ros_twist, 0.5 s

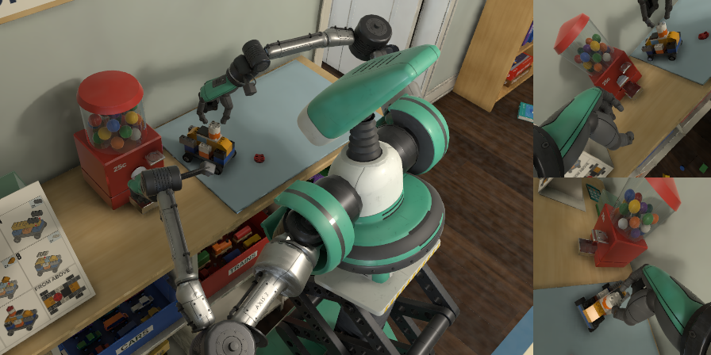R 531 20 162, 0 0 -100, 71 71 0, 20, tips 15 23 124, 15 70 125, 7 45 63, -10 43 56, -22 42 51. L 394 334 178, 0 -1 -100, -93 38 0, 29, tips 15 -17 124, 15 -77 125, 6 -44 74, -10 -41 66, -22 -39 60. Base. Camera -280 829 1140, 42 -55 -72, -75 -66 6

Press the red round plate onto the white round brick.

right_twist: {linear: {x: 0.000, y: 0.000, z: 0.038}, angular: {x: 0.00, y: 0.00, z: 0.00}}
right_gripper: {position: 0.027}
right_thumb: {thumb_x: 0.000, thumb_y: -0.009, thumb_z: 0.000}
right_index: {index_x: 0.000, index_y: 0.010, index_z: 0.000}
right_middle: {middle_x: 0.000, middle_y: -0.002, middle_z: 0.021}
right_ring: {ring_x: 0.000, ring_y: -0.008, ring_z: 0.016}
right_little: {little_x: 0.000, little_y: -0.006, little_z: 0.017}
left_twist: {linear: {x: 0.000, y: 0.000, z: 0.000}, angular: {x: 0.00, y: 0.00, z: 0.00}}
left_gripper: {position: 0.029}
left_thumb: {thumb_x: 0.000, thumb_y: 0.000, thumb_z: 0.000}
left_index: {index_x: 0.000, index_y: 0.000, index_z: 0.000}
left_middle: {middle_x: 0.000, middle_y: 0.000, middle_z: 0.000}
left_ring: {ring_x: 0.000, ring_y: 0.000, ring_z: 0.000}
left_little: {little_x: 0.000, little_y: 0.000, little_z: 0.000}
cmd_vel: {linear: {x: 0.000, y: 0.000}, angular: {z: 0.000}}
